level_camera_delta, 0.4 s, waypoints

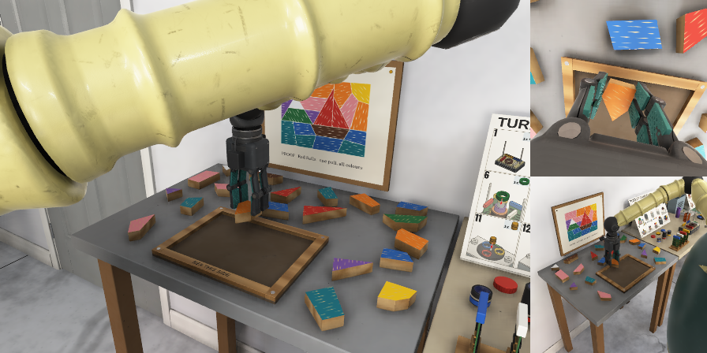R -39 386 802, 0 100 0, 79 0 -62, 47. Base. Camera 455, 0 38 93, 100 1 0

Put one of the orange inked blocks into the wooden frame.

R483511506500486501495 B500500500
